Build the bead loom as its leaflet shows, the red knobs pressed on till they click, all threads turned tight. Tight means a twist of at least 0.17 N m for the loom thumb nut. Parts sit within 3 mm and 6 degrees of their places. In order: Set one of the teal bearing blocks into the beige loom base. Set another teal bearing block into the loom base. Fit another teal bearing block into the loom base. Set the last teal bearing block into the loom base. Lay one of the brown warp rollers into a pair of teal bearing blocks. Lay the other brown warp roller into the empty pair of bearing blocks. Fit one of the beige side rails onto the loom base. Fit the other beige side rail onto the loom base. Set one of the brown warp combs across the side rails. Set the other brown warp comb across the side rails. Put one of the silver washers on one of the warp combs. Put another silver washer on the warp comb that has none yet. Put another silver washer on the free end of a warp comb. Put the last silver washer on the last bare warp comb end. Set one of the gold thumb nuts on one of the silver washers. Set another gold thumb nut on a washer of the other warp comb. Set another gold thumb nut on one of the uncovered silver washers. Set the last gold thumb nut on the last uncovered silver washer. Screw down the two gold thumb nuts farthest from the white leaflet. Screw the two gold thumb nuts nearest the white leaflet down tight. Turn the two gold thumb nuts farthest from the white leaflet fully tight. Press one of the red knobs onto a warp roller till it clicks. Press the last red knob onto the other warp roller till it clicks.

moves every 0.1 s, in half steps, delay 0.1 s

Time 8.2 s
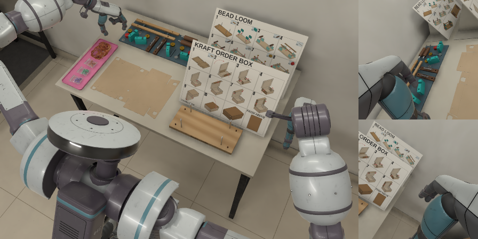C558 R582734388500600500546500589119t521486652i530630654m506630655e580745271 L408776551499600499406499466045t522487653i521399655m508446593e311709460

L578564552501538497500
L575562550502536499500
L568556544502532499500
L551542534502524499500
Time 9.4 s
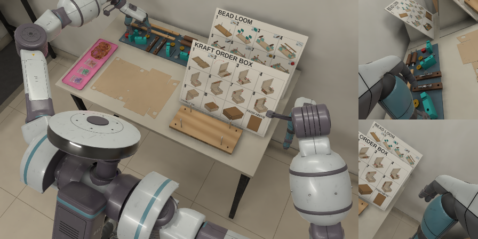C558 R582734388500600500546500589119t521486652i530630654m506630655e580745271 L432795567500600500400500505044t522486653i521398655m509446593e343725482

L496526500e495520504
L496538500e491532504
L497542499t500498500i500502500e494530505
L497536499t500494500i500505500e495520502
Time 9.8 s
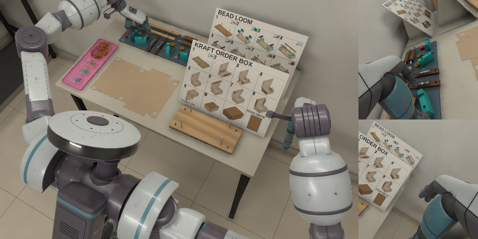C558 R582734388500600500546500589119t521486652i530630654m506630655e580745271 L431801567499600500400499505044t522486653i521398655m509446593e342729482

L500520500t500491500i500508500e502510504
L502506499t500490500i500505500e503502503
L502502499501500502500t500501500i500501500e501500502
Lt500495499i501508499m500500498
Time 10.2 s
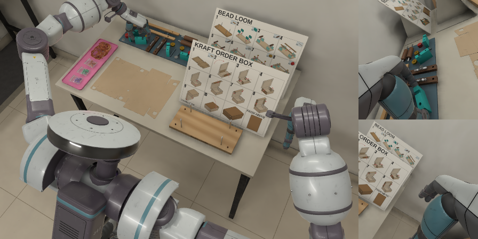C558 R582734387500600500546500589119t521486652i530630654m506630655e580745271 L431805566499600500400499505035t522480654i521403655m509446593e342731483

Lt501488498i502515498m500501496
Lt501481497i502519497
Lm500500496
L500498500t501480497i502519497m500500496
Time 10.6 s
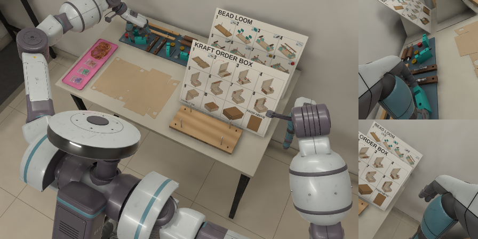C558 R582734388500600500546500589119t521486652i530630654m506630655e580745271 L431805567499600500400499505034t522480653i521405654m509446590e342731483

L500490500m500500496
L500478500m500500496
L499454498
L498434496m500500496
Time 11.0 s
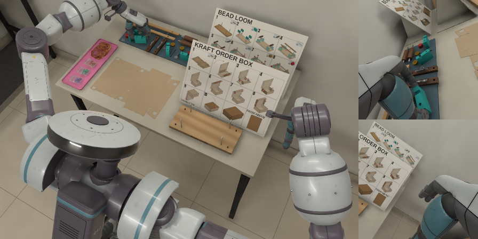C558 R582734388500600500546500589119t521486652i530630654m506630655e580745271 L431802567499600500400499505034t521480653i521405654m509446584e342731482

L492422488
L482424475m500499497
L466438454
L451452434
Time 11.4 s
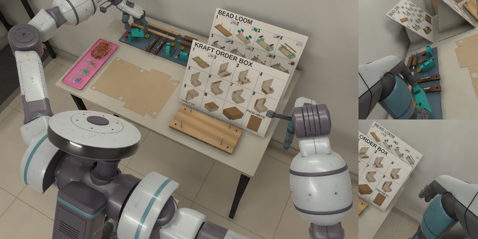C558 R582734388500600500546500589119t521486652i530630654m506630655e580745271 L429787563499600501400499505034t521480653i521405654m509445580e339724480

L442466421m500499499
L439472413497502499500
L438478412
L438478412
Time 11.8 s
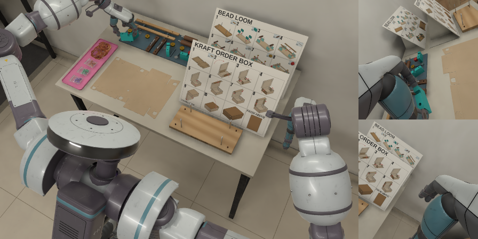C558 R581734388500600500546500589119t521486652i530630654m506630655e580745271 L417780547499600501400499505034t521480653i521405654m509444579e320721471

L437476410498500501500
L435476409
L436478411
L438478412
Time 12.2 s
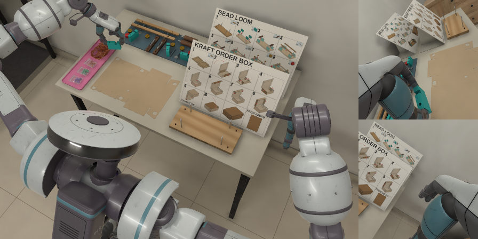C558 R582734388500600500546500589119t521486652i530630654m506630655e580745271 L406776531499600501400499505034t521480653i521405654m509444579e301724458

L441480417
L447480425
L460486446
L475490463
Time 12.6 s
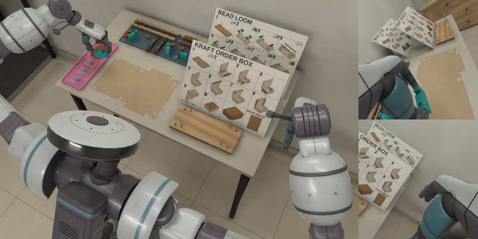C558 R582734388500600500546500589119t521486652i530630654m506630655e580745271 L395772514499600501400499505034t521480653i521405654m509444579e286732446

L488496483
hold
hold
hold
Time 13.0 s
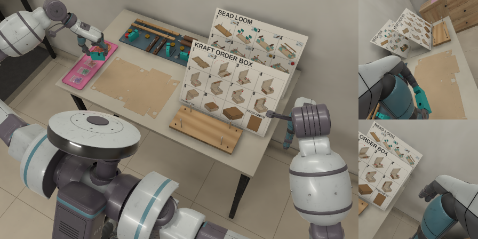C558 R582734388500600500546500589119t521486652i530630654m506630655e580745271 L392770509499600500400499505034t521480653i521405654m509444579e283735442

hold
hold
L497500499
hold
L497500499500498500500
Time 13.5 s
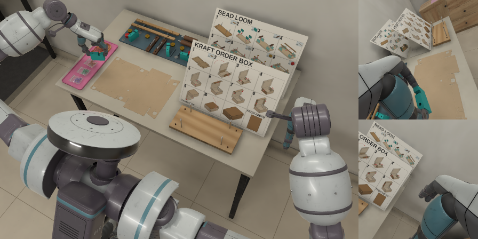C558 R582734388500600500546500589119t521486652i530630654m506630655e580745271 L391770509499600500400499505034t521480653i521405654m509444579e283735442

L495500498
L493498499500498500500
L493498499500498500500
L493498499500496500500
